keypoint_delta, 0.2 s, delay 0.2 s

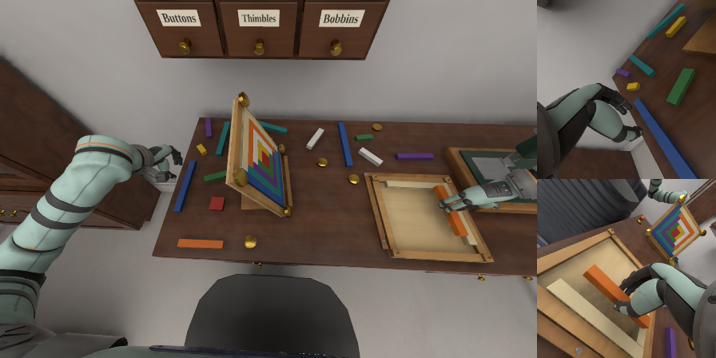R 481 458 169, -1 100 0, -100 -1 5, 15, tips 12 25 104, 20 52 105, 6 52 105. L -273 430 283, 0 100 0, -6 0 -100, 34, tips 13 -16 104, 18 -62 105, 4 -63 105. Base. Head 3 46. Camera 506, -1 87 50, 100 1 0

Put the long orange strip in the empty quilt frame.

R498505501487500501515500499t501515495i499493498m499492497 L500500500500500500500500500t500500500i500500500m500500500 B500500500
